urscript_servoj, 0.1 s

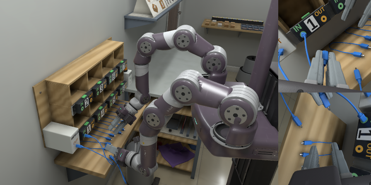R joints 12 59 36 90 -43 -50 -84, 499 -162 126, 61 41 -68, 65 23 72, 28. L joints -23 82 50 50 -11 -86 137, 499 -48 108, 82 -56 -11, -48 -56 -68, 12. Torso joints 953. Base. Camera 325 837 902, 4 -87 -48, -100 -7 3
servoj([0.2016, 1.0256, 0.6205, 1.5640, -0.7429, -0.8734, -1.4637]) # right
rq_move(180) # right
servoj([-0.4058, 1.4329, 0.8699, 0.8760, -0.1954, -1.4965, 2.3826]) # left
rq_move(223) # left
set_torso([0.953])
set_base([0.000, 0.000, 0.0000])

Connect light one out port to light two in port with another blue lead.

servoj([0.0483, 0.9705, 0.6592, 1.6252, -0.2879, -0.8356, -1.2540]) # right
servoj([-0.1822, 1.4602, 0.8238, 0.8624, -0.4630, -1.4465, 2.5933]) # left
rq_move(255) # left
set_base([0.000, 0.000, -0.0001])
